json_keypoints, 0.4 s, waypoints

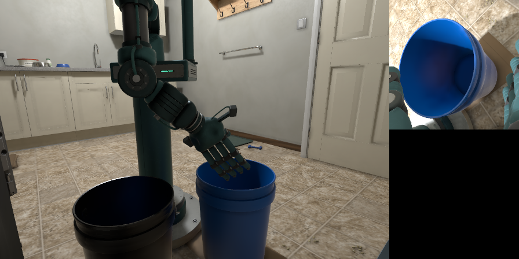R 368 364 521, -48 61 -63, 85 16 -50, 126, tips 0 -76 145, 35 74 147, 12 74 147, -12 74 147, -35 74 147. Camera 985 347 724, -97 -14 -22, -14 99 -2
{"arm": {"points": [425.8, 290.8, 595.8, 305.6, 352.6, 557.4, 429.7, 375.6, 483.8], "thumb": [0.0, -76.3, 144.7], "index": [34.5, 73.9, 147.0], "middle": [11.5, 74.0, 147.0], "ring": [-11.5, 74.2, 146.9], "little": [-34.5, 74.1, 146.8]}}

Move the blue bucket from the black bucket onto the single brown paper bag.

{"done": true}
